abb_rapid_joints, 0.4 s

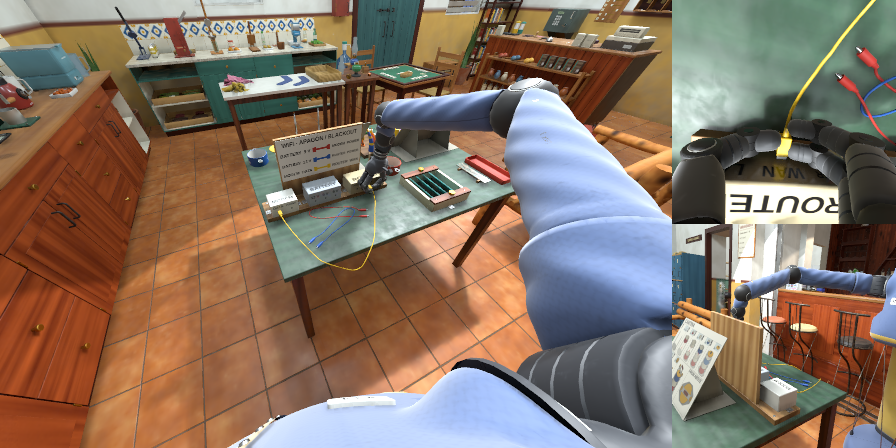R joints 96 37 -117 66 -66 19 13, 944 -399 42, 1 12 -99, -31 94 11, 6, tips 0 -14 156, 15 13 160, -15 15 160. Torso joints 654. Base. Camera 135 -26 711, 67 -17 -72, -24 -97 0
MoveAbsJ [96.2,37.1,-117.4,65.8,-66.0,19.1,13.0], vmax, fine, tool0;
g_MoveTo 5.9;
Set_thumb [0.0,-14.4,156.3];
Set_index [15.2,13.4,159.7];
Set_middle [-15.2,14.6,160.0];
Set_torso [653.7];
Set_base [0.0,0.0,0.0];

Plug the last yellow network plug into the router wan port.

MoveAbsJ [95.8,35.4,-117.6,62.7,-66.2,20.4,11.4], vmax, fine, tool0;
g_MoveTo 0.0;
Set_thumb [0.0,2.3,145.9];
Set_index [15.2,-2.3,150.9];
Set_middle [-15.2,-2.5,150.5];
